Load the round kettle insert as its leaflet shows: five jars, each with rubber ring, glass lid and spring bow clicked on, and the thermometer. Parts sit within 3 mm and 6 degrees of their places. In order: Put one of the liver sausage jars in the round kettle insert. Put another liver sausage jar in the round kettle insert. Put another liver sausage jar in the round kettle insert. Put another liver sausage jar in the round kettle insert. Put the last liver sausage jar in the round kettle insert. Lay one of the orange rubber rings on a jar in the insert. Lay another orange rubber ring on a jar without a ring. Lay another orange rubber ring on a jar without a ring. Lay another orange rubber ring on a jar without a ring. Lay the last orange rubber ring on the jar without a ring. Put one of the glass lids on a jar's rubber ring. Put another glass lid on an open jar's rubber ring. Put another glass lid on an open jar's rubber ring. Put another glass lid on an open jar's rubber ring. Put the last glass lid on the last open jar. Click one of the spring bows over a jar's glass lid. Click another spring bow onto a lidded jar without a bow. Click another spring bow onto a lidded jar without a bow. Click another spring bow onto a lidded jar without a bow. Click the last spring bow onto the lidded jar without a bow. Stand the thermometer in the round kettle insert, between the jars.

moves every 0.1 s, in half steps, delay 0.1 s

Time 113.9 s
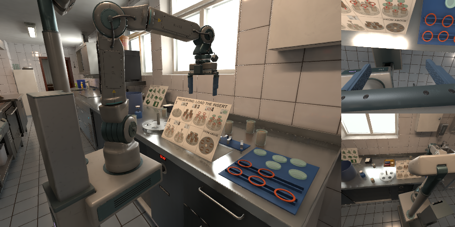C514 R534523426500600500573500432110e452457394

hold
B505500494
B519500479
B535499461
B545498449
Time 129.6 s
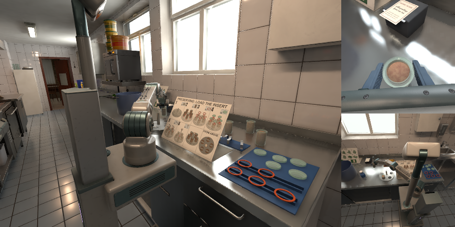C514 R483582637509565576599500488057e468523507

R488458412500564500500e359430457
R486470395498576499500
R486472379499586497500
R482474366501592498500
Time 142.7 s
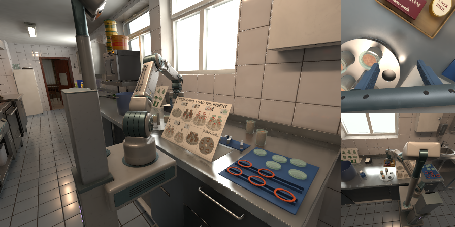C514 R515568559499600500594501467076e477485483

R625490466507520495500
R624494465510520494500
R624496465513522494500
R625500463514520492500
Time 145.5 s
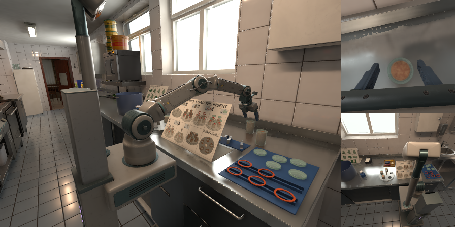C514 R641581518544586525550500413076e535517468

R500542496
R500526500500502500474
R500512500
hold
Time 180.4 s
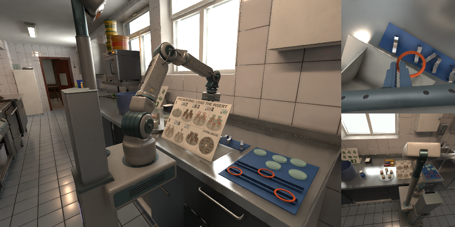C514 R561564508494600502595507470006e493476466

R407490590
R404494588
R402496587502500501500
R400498583e456506525
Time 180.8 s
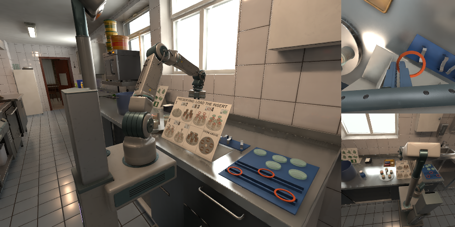C514 R541562527493600502595508469006e484476469

R399502580501498503500e456510528
R395504578501496503500e459512527
R393508575501494503500e462514527
R392514572501492503500e462518527
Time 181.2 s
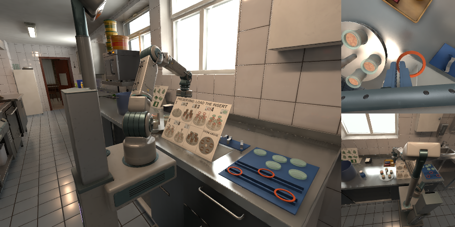C514 R520563544491600502595509471006e475477475

R391518569501492503500e463520529
R392528568501492503500e462524531
R396534561502490504500e463528532
R414544550502490504500e471530530
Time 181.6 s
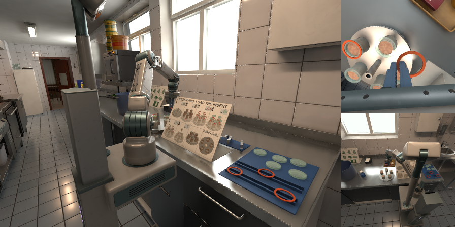C514 R497568558489599502597511476006e467482481

R435548537
R463544520500496500500
R483532509
R495516501
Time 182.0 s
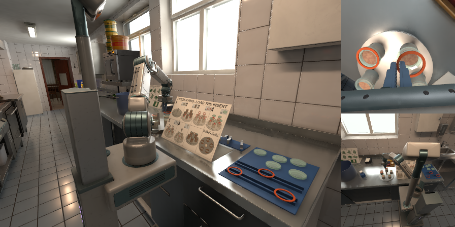C514 R486577565489599502597512481006e462488487

hold
hold
hold
R503508499
R503514499
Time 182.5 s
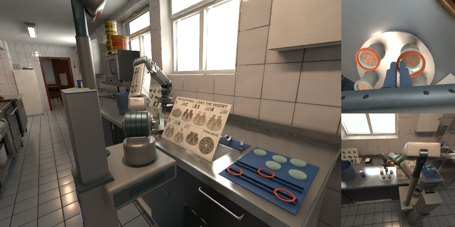C514 R485578565488599502597512481006e462488487

R500518500
R500514500501500498500
R498510499502500497500
R497506501500500496500
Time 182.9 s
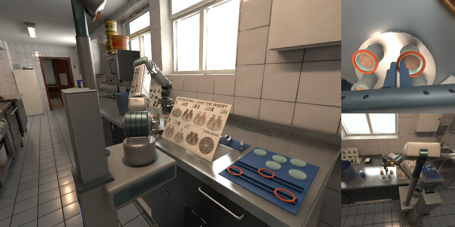C514 R485581565489599502598511481006e462489488

hold
R500500500499500497500
hold
hold
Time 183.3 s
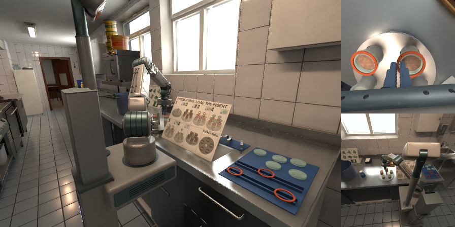C514 R485582566491600502598509481006e460489488

R500500500500500500510
R500500500500500500508
R500498500
R501484498
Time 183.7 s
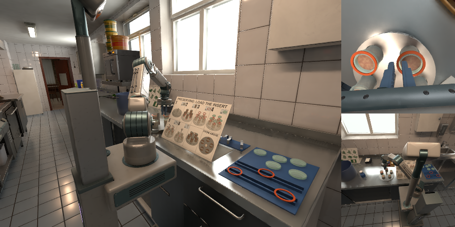C514 R485582566492600502598509481014e460489488

R500468491
R494448462496506500500
R486440428493510501500
R482446395487514502500
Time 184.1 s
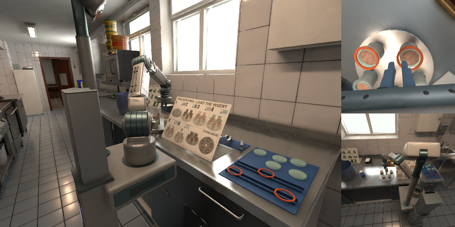C514 R485576563492600501598508480014e460486485

R486460375485516503500
R494476365482516503500
R501484360480514502500e495450424
R514492358476514505500
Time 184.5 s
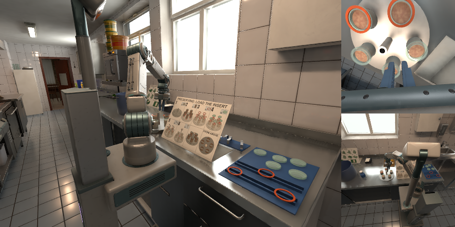C514 R482567539489599493595508469014e458472468

R522500361475512507500
R536508364475510507500
R544512366474508508500
R552516368474506508500
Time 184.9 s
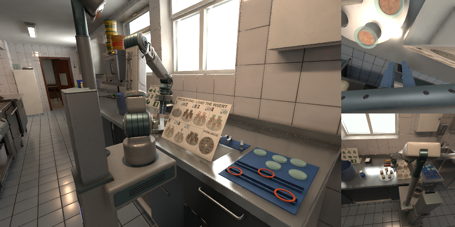C514 R485567510484597479591506459014e460465455

R561520373476504509500
R563522377477502508500e521500496
R567522379480500507500e521502503
R570522381484500504500e524502502
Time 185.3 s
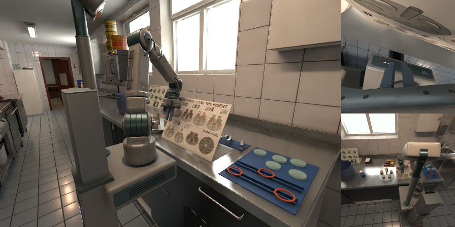C514 R497571484477591465589505455014e466463451

R574522383489500503500e530502501
R577522385493500501500
R578522388
R581520390499498497500
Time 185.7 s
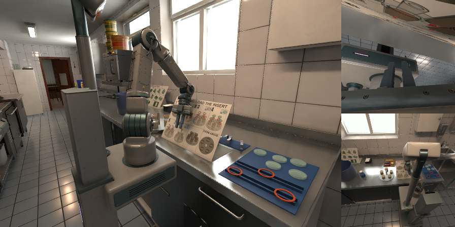C514 R511575460475587458589504455014e472463451

R583520391505498496500
R586518393511496493500
R591518397515494490500e545504486
R595518402519492488500
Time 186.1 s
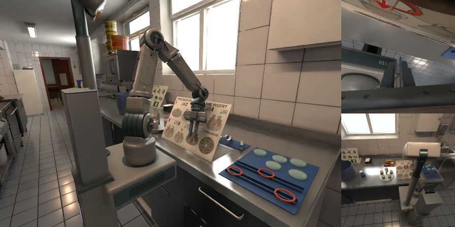C514 R527579437477589461590504456014e480464448

R599520407521492487500
R601520408527490485500
R604520410530488485500
R605520413531488486500
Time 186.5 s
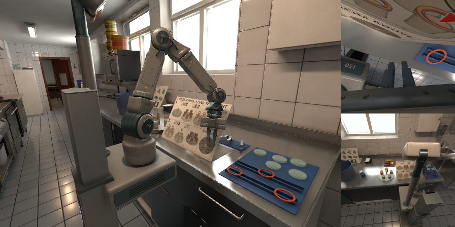C514 R547583418486596474592503462014e492465443

R603524416531488486500
R589534429527488485500
R568542445522490490500
R543542469513494494500
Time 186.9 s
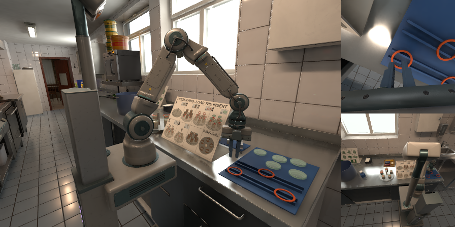C514 R566588401497600494595501470014e509470431

R522534485507498495500
R506518497
hold
hold
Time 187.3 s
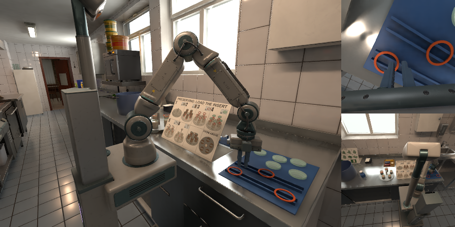C514 R572595397500600500596500472014e517474426

R499514497
R496526495e516512504
R496530495
R498524499
